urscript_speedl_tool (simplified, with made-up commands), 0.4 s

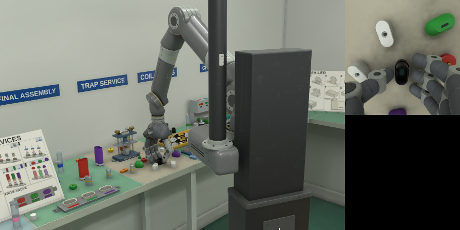R -78 604 1598, 0 100 0, -79 0 61, 28, tips 0 -27 176, 30 24 178, 0 24 178, -30 24 178. Base. Camera 1434, -1 24 97, 100 3 0

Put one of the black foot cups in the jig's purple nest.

speedl(in_tool([0.000, 0.000, 0.000, 0.00, 0.00, 0.00]), a=5)
rq_move(222)
set_thumb([0.000, 0.002, 0.000])
set_index([0.000, -0.002, 0.000])
set_middle([0.000, -0.002, 0.000])
set_ring([0.000, -0.002, 0.000])
set_base([0.000, 0.000, 0.000])
